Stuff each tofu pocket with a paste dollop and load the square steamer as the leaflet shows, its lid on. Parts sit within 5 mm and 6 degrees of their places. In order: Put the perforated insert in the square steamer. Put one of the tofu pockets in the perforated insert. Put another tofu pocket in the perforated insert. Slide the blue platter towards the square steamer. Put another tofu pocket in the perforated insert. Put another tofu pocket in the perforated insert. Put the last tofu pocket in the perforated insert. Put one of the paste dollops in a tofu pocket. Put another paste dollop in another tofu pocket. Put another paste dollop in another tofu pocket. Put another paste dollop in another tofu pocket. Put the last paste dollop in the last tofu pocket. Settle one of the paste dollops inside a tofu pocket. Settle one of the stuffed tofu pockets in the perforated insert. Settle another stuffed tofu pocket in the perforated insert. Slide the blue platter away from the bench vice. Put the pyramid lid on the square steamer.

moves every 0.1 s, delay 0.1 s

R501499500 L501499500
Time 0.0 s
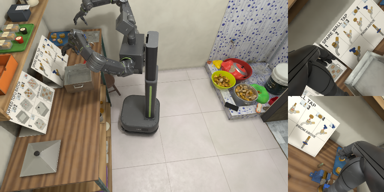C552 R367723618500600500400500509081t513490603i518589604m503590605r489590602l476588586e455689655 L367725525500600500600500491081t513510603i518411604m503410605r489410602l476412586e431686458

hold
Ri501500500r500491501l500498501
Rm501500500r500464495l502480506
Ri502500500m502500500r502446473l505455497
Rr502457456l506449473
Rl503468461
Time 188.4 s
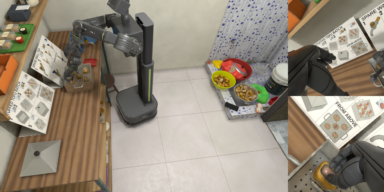C552 R347788516500600501405500470009t513528604i520549605m505549605r492534555l483533550e371715594 L383705502500600500591500542081t513510603i518411604m503410605r489410602l476412586e472665477

Rt500501500i500501500m500501500r500500501l500500501
Rt500502500i500499500m500499500l501500500
Rr500500499l500500499
hold
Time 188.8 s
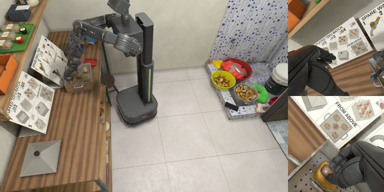C552 R347788516500600501405500470008t513529604i520549605m505549605r492533555l482533550e371715594 L383705502500600500591500542081t513510603i518411604m503410605r489410602l476412586e472665477

Rt500502499i500498499m500498499r500500498l500500498
Rr500501498
R501500501t500501500i500499500r500501499
R501501502499499500500t500501500i500499500
R501501502499498500500
R501500502500497500500m500499500
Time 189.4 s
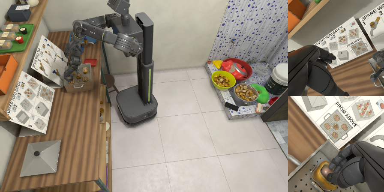C552 R347788516500600500405500470006t513529604i520547605m505548605r492534553l482533548e371715594 L383705502500600500591500542081t513510603i518411604m503410605r489410602l476412586e472665477

hold
hold
Rt499500500
Rt499500500
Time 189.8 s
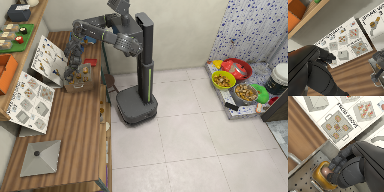C552 R347788517500600501405500467006t513529604i520547605m505547605r492534553l482533548e371715595 L383705502500600500591500542081t513510603i518411604m503410605r489410602l476412586e472665477

Rt501500500m500501500
Rt500499500i500501500
R501499501t500498500i500502500m500502500
Rt500497500i500503500m500503500
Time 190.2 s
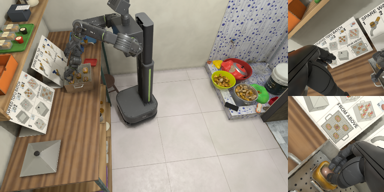C552 R347788517500600500405500467007t513528604i520547605m505548605r492534553l482533548e371715595 L383705502500600500591500542081t513510603i518411604m503410605r489410602l476412586e472665477

Rt500497500i500504500m500504500
Rt500491500i500510500m500510500r500500501l500500501
Rt500493500i500510500m500509500r500500502
Rm500507500l500500501
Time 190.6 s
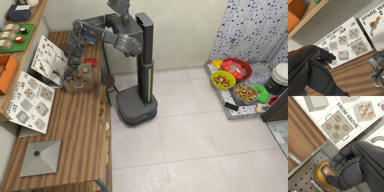C552 R347788516500600501405500467020t513522604i520555605m505555605r492534553l482533548e371715595 L383705502500600500591500542081t513510603i518411604m503410605r489410602l476412586e472665477

Rt500498500l500500501
Rl500500501
hold
R500496502499501500500
R499490502499502500500
R496485504500503500500
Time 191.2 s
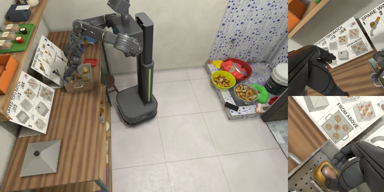C552 R347788517500600500405500468029t513519604i520560605m505560605r492534555l482533550e371715595 L383705502500600500591500542081t513510603i518411604m503410605r489410602l476412586e472665477

R491482506
R487483508
R485485509
R488490508
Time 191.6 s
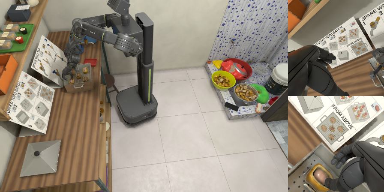C552 R345783518500600500405500470029t513519604i520560605m505560605r492534555l482533550e370712597 L383705502500600500591500542081t513510603i518411604m503410605r489410602l476412586e472665477

hold
hold
hold
hold
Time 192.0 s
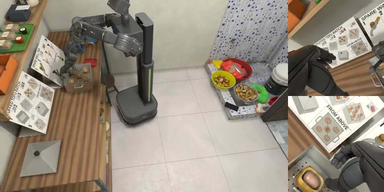C552 R342780520500600500405500470029t513519604i520560605m505560605r492534555l482533550e369711599 L383705502500600500591500542081t513510603i518411604m503410605r489410602l476412586e472665477

R501499509e499495506
R501499519
R500499531499501500500
R500500540
R501501547500502500500
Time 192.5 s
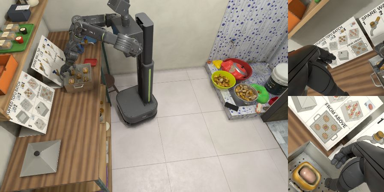C552 R342780524500600500405500470029t513519604i520560605m505560605r492534555l482533550e368709603 L383705502500600500591500542081t513510603i518411604m503410605r489410602l476412586e472666477

R501502549e492495541
R501509543e494499535
R501516534e496503524
R501520521
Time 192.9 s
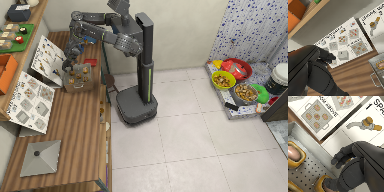C552 R342781539500600500404500472029t513519604i520560605m505560605r492534555l482533550e365708616 L383705503500600500591500542081t513510603i518411604m503410605r489410602l476412586e472665477

R501518510
R501512504500501500500
hold
hold
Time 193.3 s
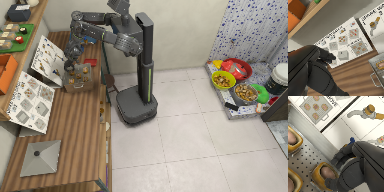C552 R342787544500600500404500472029t513519604i520560605m505560605r492534555l482533550e365710619 L383705502500600500591500542081t513510603i518411604m503410605r489410602l476412586e472665477

Rt500502500i500499500m500498500
Rt500508500i500493500m500492500
Rt500504500i500496500m500497500
Ri499500500
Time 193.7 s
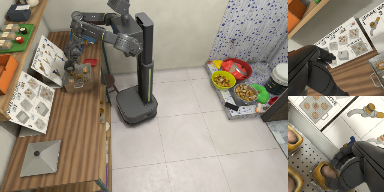C552 R342788544500600500404500473024t513521604i520558605m505557605r492534555l482533550e365710619 L383705502500600500591500542081t513510603i518411604m503410605r489410602l476412586e472665477

Ri500499500m500498500
Rt500503500i500497500m500496500
hold
Rt500504500i500496500m500496500
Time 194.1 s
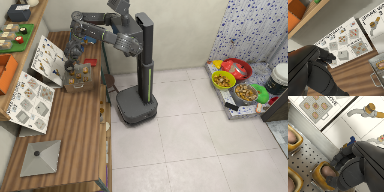C552 R342788544500600500404500473018t513524604i520555605m505554605r492534555l482533550e365710619 L383705502500600500591500542081t513510603i518411604m503410605r489410602l476412586e472665477

Rt500504500i500496500
Rt500502500i500499500m500499500
Rt500502500m500499500r500500499l501500499
Rt499500500i500501500r500500501l501500500
